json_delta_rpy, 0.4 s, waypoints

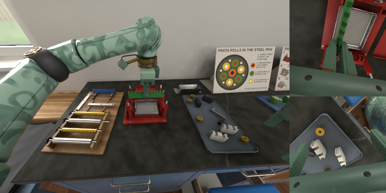R 390 -352 1057, 1 0 -100, -96 26 -1, 110. L 494 77 1088, 0 1 -100, 97 25 0, 7. Base. Head 12 39. Camera 168 16 1339, 76 16 -63, 20 -98 0

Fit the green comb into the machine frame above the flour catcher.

{"right": {"position": {"x": 0.2, "y": 0.7, "z": 0.2}}, "left": {"position": {"x": 0.1, "y": -3.0, "z": -53.3}, "rotation": {"roll": -0.4, "pitch": 0.0, "yaw": -0.1}, "grip": 0.00}}
